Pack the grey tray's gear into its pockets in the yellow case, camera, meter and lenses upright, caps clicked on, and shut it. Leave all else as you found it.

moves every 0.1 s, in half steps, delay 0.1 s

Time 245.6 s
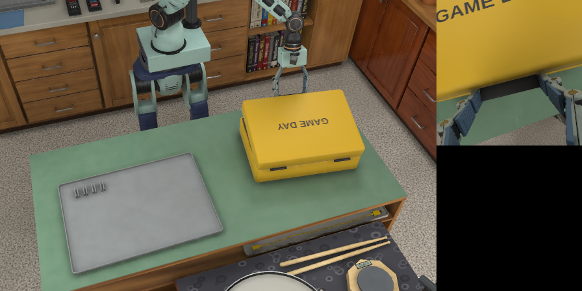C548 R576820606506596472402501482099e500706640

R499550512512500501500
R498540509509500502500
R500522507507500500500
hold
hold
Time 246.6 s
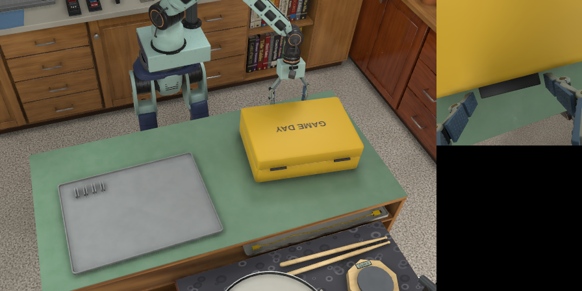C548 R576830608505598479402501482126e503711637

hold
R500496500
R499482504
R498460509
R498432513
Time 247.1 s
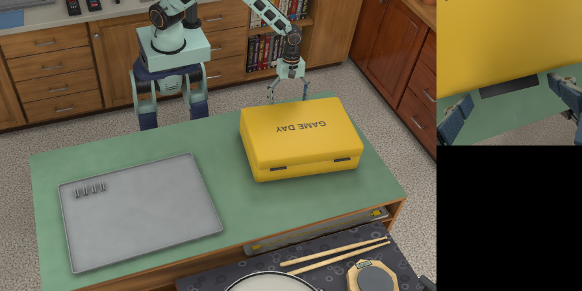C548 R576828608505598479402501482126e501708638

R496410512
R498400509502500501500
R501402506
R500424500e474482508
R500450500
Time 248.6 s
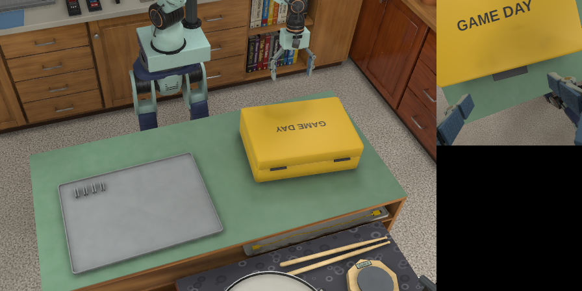C548 R575798611504598479402501482126e492700644

hold
hold
hold
hold
hold
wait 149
done
